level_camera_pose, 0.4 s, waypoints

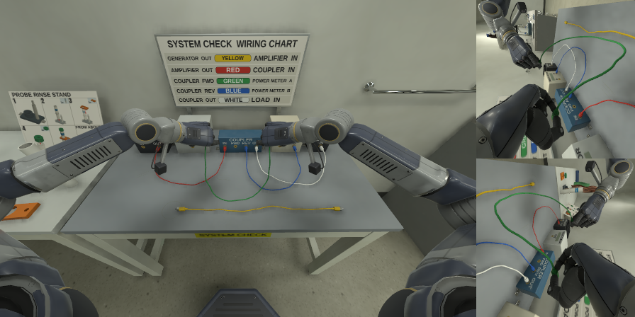R 111 362 456, 0 70 71, -100 0 -1, 3, tips 18 33 107, 18 57 109, 7 45 63, -10 42 56, -22 41 51. L -115 362 455, 0 71 71, -100 0 0, 3, tips 18 -34 106, 18 -58 108, 7 -45 62, -10 -43 56, -22 -41 51. Base. Head 0 44. Camera 563, 0 70 72, 100 0 0
R528591364500570571400500499003t500500500i500500500m500500500r500500500l500500500 L471590364500571571400500500003t500500500i500500500m500500500r500500500l500500500 B500500500 E500500

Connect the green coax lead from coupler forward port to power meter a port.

R528591364499571571400500499000t501512493i503487493r499500500 L471590364500571571400500500000t500496498i501505497l500500501 B522431499
